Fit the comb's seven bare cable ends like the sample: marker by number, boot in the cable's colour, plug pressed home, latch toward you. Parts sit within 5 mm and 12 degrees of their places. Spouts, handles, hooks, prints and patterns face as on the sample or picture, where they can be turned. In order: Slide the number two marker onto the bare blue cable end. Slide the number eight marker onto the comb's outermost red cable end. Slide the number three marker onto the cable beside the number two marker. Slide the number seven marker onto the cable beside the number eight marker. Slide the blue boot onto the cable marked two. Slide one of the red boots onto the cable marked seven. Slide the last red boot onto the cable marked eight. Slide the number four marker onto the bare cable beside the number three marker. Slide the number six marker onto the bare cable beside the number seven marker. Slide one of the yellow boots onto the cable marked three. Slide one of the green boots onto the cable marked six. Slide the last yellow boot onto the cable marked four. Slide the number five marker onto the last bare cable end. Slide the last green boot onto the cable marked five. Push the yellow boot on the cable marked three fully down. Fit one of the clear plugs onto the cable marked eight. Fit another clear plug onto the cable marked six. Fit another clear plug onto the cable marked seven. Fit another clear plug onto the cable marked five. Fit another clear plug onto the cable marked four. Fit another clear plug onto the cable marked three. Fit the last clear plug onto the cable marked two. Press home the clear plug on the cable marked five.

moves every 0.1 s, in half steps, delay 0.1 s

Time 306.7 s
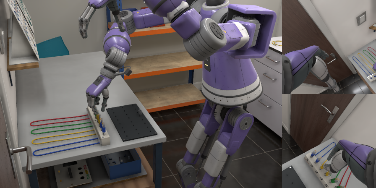C527 R455667546500600500428500431007t515531624i515562626m506543574r490540566e479602637 L471571492500600500594500535096t515512623i521394624m504394625r487393622e543574479

R489502532501436498500
R486500533498438499500
R486502533500440500500
R488500531500438500500
R490502531500434500500
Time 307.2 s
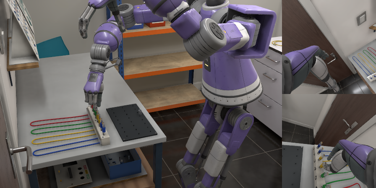C527 R452668555500600500473500404007t515531624i515562626m506543574r490540566e479598646 L471571492500600500594500535096t515512623i521394624m504394625r487393622e543574479

R492502529500440500500
R493500528500446500500
R496500515498466499500
R499500504500486500500
hold
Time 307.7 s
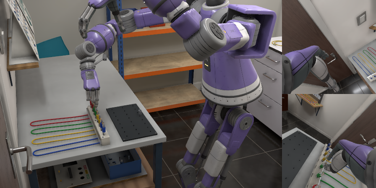C527 R450668562500600500526500403007t515531624i515562626m506543574r490540566e480604644 L471571492500600500594500535096t515512623i521394624m504394625r487393622e543574479

hold
R500506500i500501500
R498512499
R498520499
R500524500
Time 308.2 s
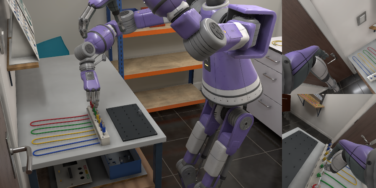C527 R449669563500600500528500404007t515531624i515563626m506543574r490540566e480604643 L471571492500600500594500535096t515512623i521394624m504394625r487393622e543574479

R500526500
R500524500
R500514500
hold
R500508500t500499500
